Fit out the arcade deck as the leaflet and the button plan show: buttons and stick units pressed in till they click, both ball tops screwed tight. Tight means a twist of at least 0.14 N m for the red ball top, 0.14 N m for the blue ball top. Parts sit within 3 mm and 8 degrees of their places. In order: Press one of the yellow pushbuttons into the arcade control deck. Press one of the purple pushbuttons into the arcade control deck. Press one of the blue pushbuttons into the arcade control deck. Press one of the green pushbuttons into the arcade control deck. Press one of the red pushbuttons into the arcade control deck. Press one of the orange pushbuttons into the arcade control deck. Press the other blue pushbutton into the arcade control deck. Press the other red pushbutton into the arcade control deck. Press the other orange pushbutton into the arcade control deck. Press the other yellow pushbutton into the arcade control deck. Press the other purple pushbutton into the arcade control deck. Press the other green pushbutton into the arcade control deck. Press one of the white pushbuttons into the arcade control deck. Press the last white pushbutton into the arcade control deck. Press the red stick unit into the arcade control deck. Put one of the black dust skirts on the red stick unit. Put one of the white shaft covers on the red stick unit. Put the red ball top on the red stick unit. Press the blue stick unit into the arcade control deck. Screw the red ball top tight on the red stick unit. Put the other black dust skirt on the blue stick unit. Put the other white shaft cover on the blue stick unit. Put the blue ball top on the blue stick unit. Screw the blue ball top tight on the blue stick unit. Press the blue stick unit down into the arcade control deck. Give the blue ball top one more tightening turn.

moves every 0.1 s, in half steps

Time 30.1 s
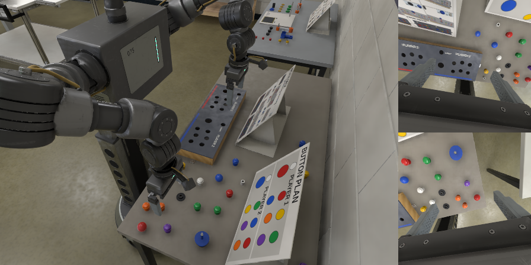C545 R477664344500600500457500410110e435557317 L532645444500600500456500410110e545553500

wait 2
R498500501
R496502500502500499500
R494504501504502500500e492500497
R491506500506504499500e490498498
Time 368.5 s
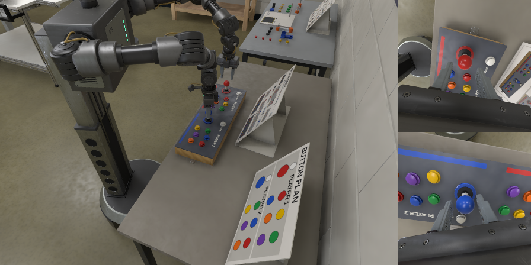C545 R508703485500600500491500600046e491595439 L536693549500600499593500463046e497590585

R500498500500374500500e499498503
R500500500500374500500e500500500
R500500500500372500500e501502497
R500498500500372500500e500496500
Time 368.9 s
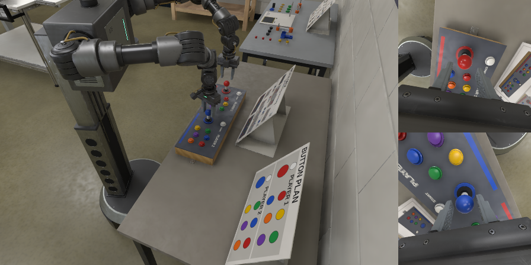C545 R509702485500600500420500560046e491595439 L536692549500600499593500463046e497590585

R499500498500372500500e499498503
R499502498500372500500e500504496
R500498500500372500500e499500503
R498500501500374500500e500502500
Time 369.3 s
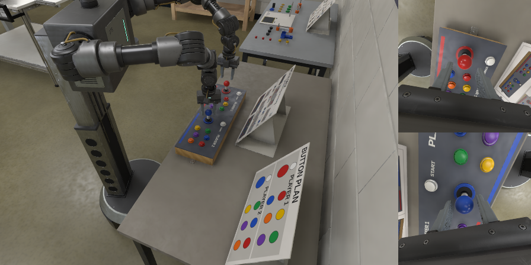C545 R509703485500600500402500481046e491595439 L536692549500600499593500463046e497590585

R500498500500374500500e500500500
R497502499500386500500e500502500
R500498500500408500500
R500500500500440500500
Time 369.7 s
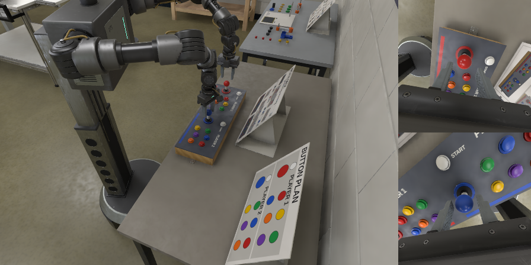C545 R508703485500600500437500422046e491594439 L536692549500600499593500463046e497589585

R500502500498470501500
hold
R500500500500500500500
hold
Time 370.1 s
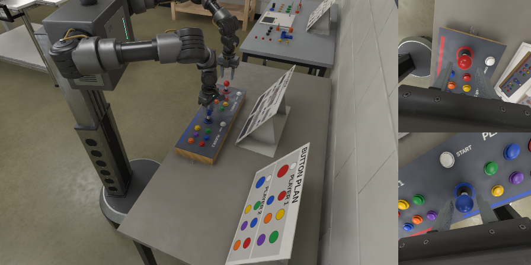C545 R509703485500600500443500418046e490593441 L536692549500600499593500463046e497589585

hold
R500498500500500500460
R500498500500500500460
R500498500500500500460
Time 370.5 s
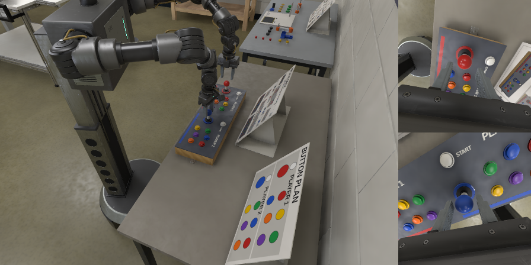C545 R509703485500600500443500418037e491593441 L536692549500600499593500463046e497589585

R500500500500500500460
R500500500500500500466
hold
R500500500500526500500
R500502500500570500500
